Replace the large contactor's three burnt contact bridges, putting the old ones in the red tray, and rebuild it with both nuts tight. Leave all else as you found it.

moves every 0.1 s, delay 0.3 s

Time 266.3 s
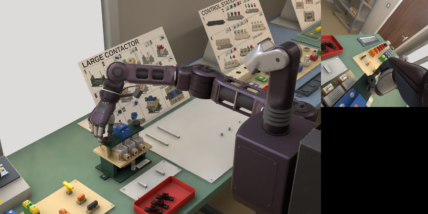C531 R460707554500600500438500421013t512521605i513556605m506536562r492534556l482533550e540669581

R501499497500553501500m500500497r500500498l501500498
R500499497500555500500m500500497r500500498
R500500497501557500500t506515496r500500498l501500498
R499500497501560500500m500500497r500500498l500500498
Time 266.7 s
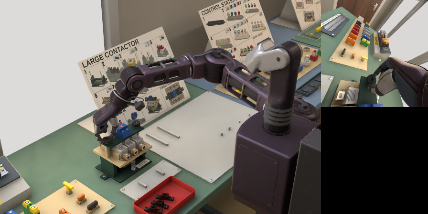C531 R461707555501600500401501483009t510524604i513555605m506536559r492534553l482533548e545656583

R499499497502561501500
R499500497501561500500t508516495m500500498r500500498l500500498e469494455
R499501497501561499500t508515495i501486495m500500498e469485439
R498499497501533500500t504508498i500493498m500500499
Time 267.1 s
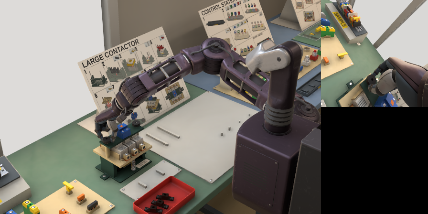C531 R461707555501600499413501549009t509524604i514555605m506537556r492534551l483533546e540650576

R498499497502488501500t499500500i500501500m500500501r500500501l500500501e505498507
R498500500500453501500t499497500i501501500e522509544
R499499500500440501500t500498500
R499499499500439500500t500498500i501500500
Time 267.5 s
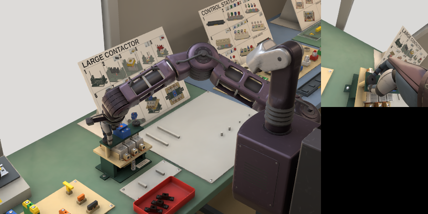C531 R461707554501600499465501594010t509524604i513556605m506537554r492534549l483533544e531646561

R500498498500439500500t500498500i500502500
R500499499500440501500i500501500
R500499500500444501500t500498500
R500499500500447501500t502498500i500501500m500500502r500500502l500500501
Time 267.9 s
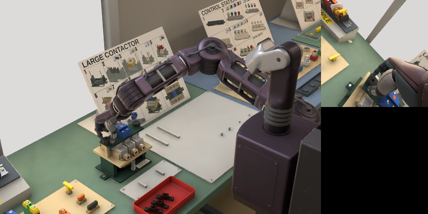C531 R461708554501600500408501540014t509521604i514557605m506537555r492534550l482533545e542651578

R499499500499447501500t503499500i499501500m500500505
R499500500500447501500t504506500i499496500m500500507r500500505l500500505
R500501499500445500500t503505500i499496500l500500504
R500500498500448500500t502505500i500496500
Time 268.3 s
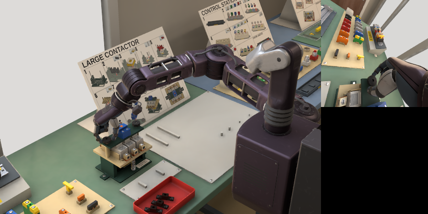C531 R461707554501600500406501465017t509519604i514559605m506536556r492533551l482533546e544664584

R501500497500481501500t501504500i500500499e488503489
R501499499501524501500t500503499i500496499
R502499500501549500500t500510497i501491497m500500498r500501498l500500499
R501500499500553500500t502515496i502484496m500500497r500500497l501500498e524472518
